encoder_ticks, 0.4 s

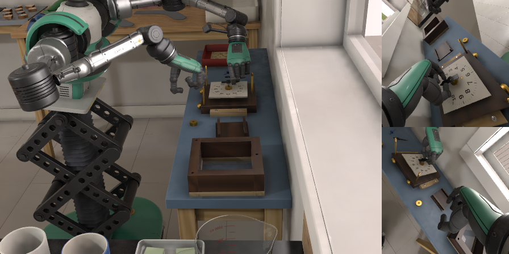R joints 97 88 -78 135 82 -63 25, 423 -236 993, 0 0 -100, 91 42 0, 20, tips 16 23 106, 17 71 108, 6 44 74, -10 40 66, -21 39 60. L joints 103 26 -99 75 123 -57 -50, 553 -5 920, 0 0 -100, -1 100 0, 2, tips 17 -33 106, 18 -59 108, 7 -43 69, -10 -41 61, -22 -40 55. Torso joints 220. Base. Camera 562 -1502 1552, -10 88 -47, 99 8 -7
3155,3053,1160,3585,2983,1330,2336,20,16,23,106,17,71,108,6,44,74,-10,40,66,-21,39,60,3215,2346,920,2905,3448,1397,1474,2,17,-33,106,18,-59,108,7,-43,69,-10,-41,61,-22,-40,55,220,0,0,2048

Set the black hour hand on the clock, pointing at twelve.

3155,3053,1160,3585,2983,1330,2336,20,16,23,106,16,72,108,7,44,74,-10,40,66,-20,39,60,3206,2344,919,2902,3443,1402,1470,0,17,-35,106,18,-56,107,7,-43,69,-10,-41,61,-21,-40,56,220,0,0,2048
